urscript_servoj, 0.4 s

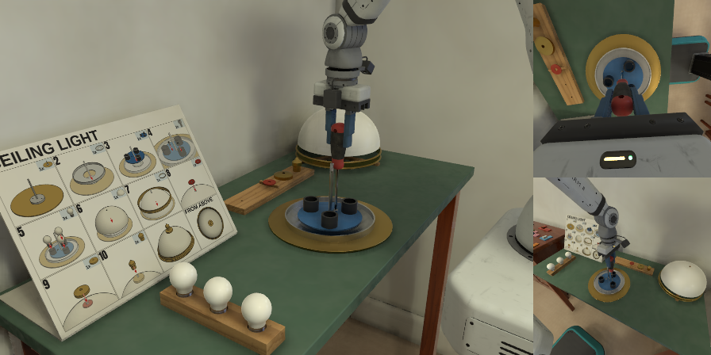R joints 14 24 113 0 43 -104, 526 -115 189, 0 0 -100, -100 -1 0, 31. Torso joints 516. Base. Camera -10 744 497, 61 -70 -37, -76 -65 -1
servoj([0.2415, 0.4221, 1.9646, -0.0049, 0.7514, -1.8169])
rq_move(183)
set_torso([0.516])
set_base([0.000, 0.000, 0.0000])

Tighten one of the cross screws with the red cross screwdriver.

servoj([0.2418, 0.4273, 1.9691, -0.0033, 0.7445, -0.9562])
rq_move(205)
set_base([0.000, 0.000, 0.0001])
